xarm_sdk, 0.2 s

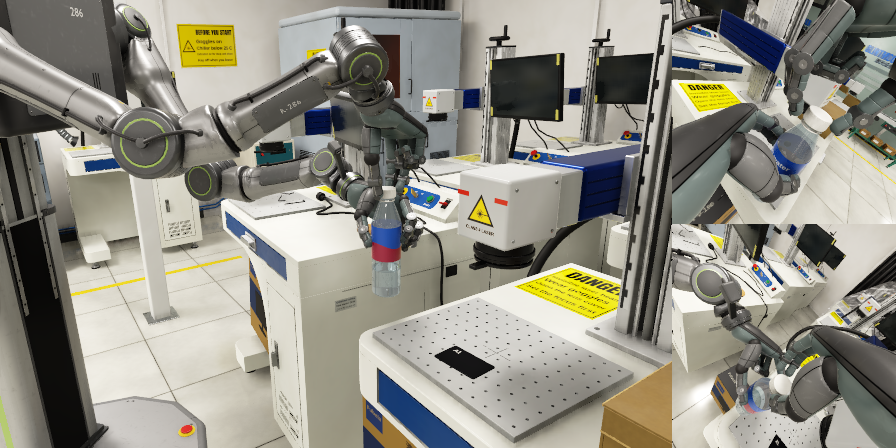R 788 -38 1036, 0 0 -100, 38 93 0, 39, tips 18 27 148, 28 84 149, 7 85 149, -12 48 78, -26 46 71. L 790 -38 935, 14 -85 -51, -98 -17 1, 46, tips 18 -22 148, 28 -85 149, 8 -87 149, -12 -51 67, -26 -50 61. Camera 907 -909 1236, -23 93 -29, 97 23 -3
right.set_servo_cartesian([788.2, -37.9, 1035.7, 179.9, -0.2, 157.7])
right.set_gripper_position(291)
right.move_thumb(17.9, 27.4, 148.1)
right.move_index(28.3, 84.0, 149.1)
right.move_middle(7.4, 84.5, 149.4)
right.move_ring(-11.9, 47.9, 78.3)
right.move_little(-25.8, 46.3, 70.5)
left.set_servo_cartesian([789.6, -37.9, 935.3, 178.8, -59.0, -79.0])
left.set_gripper_position(343)
left.move_thumb(17.7, -21.7, 147.7)
left.move_index(28.4, -84.5, 148.9)
left.move_middle(7.5, -86.6, 148.8)
left.move_ring(-11.8, -50.9, 67.0)
left.move_little(-26.2, -49.5, 60.8)

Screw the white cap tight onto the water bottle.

right.set_servo_cartesian([788.7, -37.4, 1035.2, 179.9, -0.2, 157.7])
right.set_gripper_position(290)
right.move_thumb(17.9, 27.6, 148.1)
right.move_index(28.2, 84.6, 149.1)
right.move_middle(6.9, 84.7, 148.9)
right.move_ring(-11.9, 47.9, 78.1)
right.move_little(-25.6, 46.2, 70.5)
left.set_servo_cartesian([789.6, -37.8, 935.5, 178.8, -59.0, -79.0])
left.set_gripper_position(231)
left.move_thumb(20.7, -53.7, 139.8)
left.move_index(26.0, -68.7, 145.3)
left.move_middle(6.9, -70.9, 143.1)
left.move_ring(-12.0, -50.8, 67.0)
left.move_little(-25.8, -49.5, 60.8)
